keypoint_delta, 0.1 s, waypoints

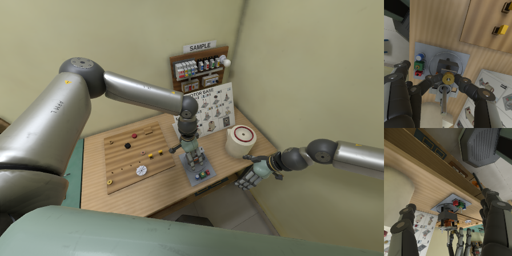R 244 625 243, -44 88 17, -36 -1 -93, 126, tips 0 -75 145, 23 74 147, 0 74 147, -23 74 146. L -19 614 330, -1 100 0, -55 0 84, 18, tips 0 20 144, 23 -79 144, 0 -16 145, -23 -81 144. Base. Head 7 51. Camera 1572, 0 78 63, 100 0 0

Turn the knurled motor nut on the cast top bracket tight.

R500500500499500501500500500t500500500i500500500m500501500r500499500 L501499500525500492472500509t500490496i500502501m500516494r500503501 B500500500 E499500
